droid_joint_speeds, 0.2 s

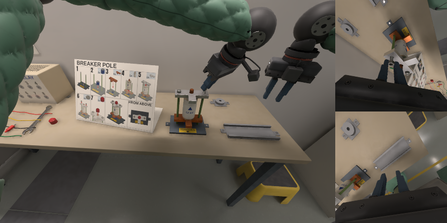R joints 146 82 -122 135 -69 102 87, 476 -413 212, 0 0 -100, -57 -82 0, 27. L joints 122 4 -97 111 100 -93 135, 552 -199 223, 38 23 -90, -52 85 0, 16. Torso joints 485. Camera 144 -14 454, 76 -7 -64, -9 -100 0

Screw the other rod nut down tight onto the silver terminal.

[0.00, 0.00, 0.00, 0.00, 0.00, 0.00, 0.00, 0.75, -0.02, 0.00, -0.02, 0.02, -0.02, 0.01, 0.02, 1.00, 0.000]
